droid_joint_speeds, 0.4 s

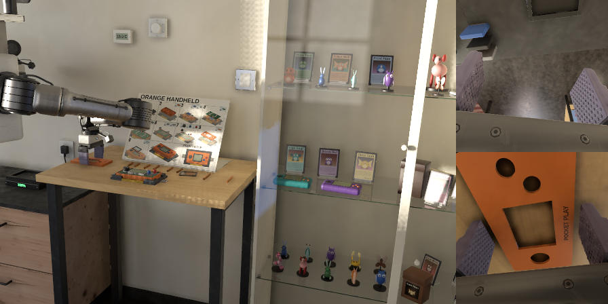R joints 77 25 -97 110 -106 83 -21, 430 -47 19, 0 0 -100, -95 -30 0, 92. L joints -19 111 23 113 110 -84 30, 413 443 262, 0 0 -100, 0 -100 0, 94. Torso joints 428. Base. Camera -739 -1544 527, 79 56 -25, 58 -81 3

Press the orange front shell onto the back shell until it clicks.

[-0.01, 0.00, -0.01, -0.01, -0.01, -0.01, 0.00, 0.25, 0.00, 0.00, 0.00, 0.00, 0.00, 0.00, 0.00, 0.00, 0.000, 0.000, 0.000, 0.000]
